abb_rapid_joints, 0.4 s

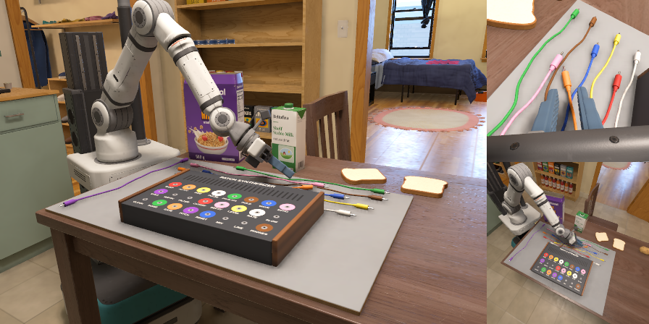R joints -12 36 108 135 23 8, 714 205 52, 68 43 -59, 68 -66 31, 22. Torso joints 341. Base. Camera 1381 -497 392, -74 61 -30, 64 77 -3
MoveAbsJ [-12.3,36.0,108.2,134.8,22.8,8.1], vmax, fine, tool0;
g_MoveTo 22.5;
Set_torso [340.7];
Set_base [0.0,0.0,0.0];

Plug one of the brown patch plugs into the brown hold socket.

MoveAbsJ [-5.9,35.8,107.9,107.7,35.9,-2.2], vmax, fine, tool0;
Set_base [-0.2,0.0,0.0];
